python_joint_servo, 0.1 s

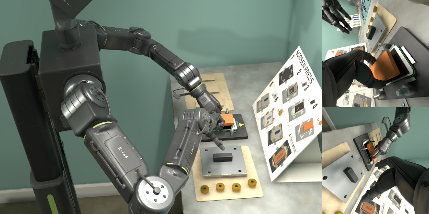R joints 41 61 -55 131 50 -50 -26, 465 -146 131, 56 -9 -82, 16 99 0, 81, tips 13 -11 103, 20 89 104, 5 90 105, -8 34 55, -18 32 50. L joints 57 40 -80 108 44 -42 -19, 512 44 50, 50 6 -86, -11 99 0, 55, tips 13 -6 105, 20 -72 106, 5 -76 105, -9 -35 47, -18 -35 43. Torso joints 771. Base. Camera 144 -1103 992, 12 80 -59, 98 -19 -7
right.servo_j([0.709, 1.071, -0.959, 2.278, 0.866, -0.864, -0.454])
right.gripper.move(0.081)
right.move_thumb(0.013, -0.011, 0.103)
right.move_index(0.020, 0.089, 0.104)
right.move_middle(0.005, 0.090, 0.105)
right.move_ring(-0.008, 0.034, 0.055)
right.move_little(-0.018, 0.032, 0.050)
left.servo_j([0.986, 0.705, -1.404, 1.884, 0.771, -0.733, -0.334])
left.gripper.move(0.055)
left.move_thumb(0.013, -0.006, 0.105)
left.move_index(0.020, -0.072, 0.106)
left.move_middle(0.005, -0.076, 0.105)
left.move_ring(-0.009, -0.035, 0.047)
left.move_little(-0.018, -0.035, 0.043)
torso.move(0.771)
base.move(0.000, 0.000, 0.000)

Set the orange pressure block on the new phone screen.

right.move_thumb(0.013, -0.010, 0.103)
right.move_index(0.019, 0.089, 0.104)
left.servo_j([0.984, 0.701, -1.405, 1.878, 0.778, -0.739, -0.321])
left.gripper.move(0.040)
left.move_thumb(0.013, -0.019, 0.104)
left.move_index(0.019, -0.065, 0.105)
left.move_middle(0.005, -0.070, 0.105)
left.move_little(-0.018, -0.035, 0.042)
